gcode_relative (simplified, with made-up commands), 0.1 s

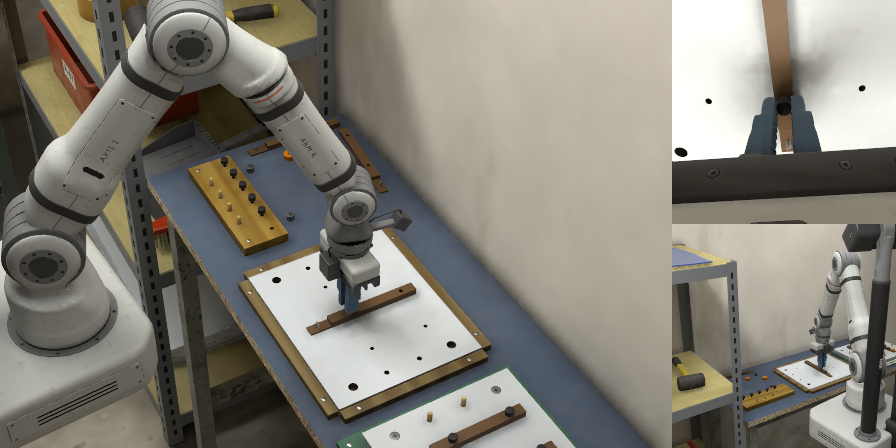R 463 -180 52, 0 0 -100, -8 -100 0, 12. Base. Camera -238 -1203 1344, 41 62 -67, 84 -55 0

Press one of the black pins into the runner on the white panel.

G91 G1 X-0.2 Y0.0 Z-2.9 A0.0 B0.0 C0.0 S0.0
